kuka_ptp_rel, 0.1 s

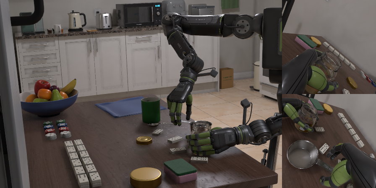R joints 6 94 -37 131 31 -50 78, 360 -377 57, -1 0 -100, 98 -20 -1, 55, tips 15 12 124, 23 82 125, 6 82 126, -10 40 66, -21 39 59. L joints 44 -9 -81 50 82 15 42, 507 -283 48, 1 -98 -19, -99 1 -13, 43, tips 15 -12 126, 21 -75 124, 4 -66 126, -12 -72 122, -27 -79 109. Torso joints 368. Camera 1690 157 507, -86 -46 -24, -46 89 -4

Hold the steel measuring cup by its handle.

R: GRIP(35.9)
R: SET_thumb({thumb_x 0.0, thumb_y 2.8, thumb_z 0.1})
R: SET_index({index_x 0.0, index_y -5.2, index_z 0.0})
R: SET_middle({middle_x 0.0, middle_y -4.7, middle_z 0.2})
L: GRIP(28.2)
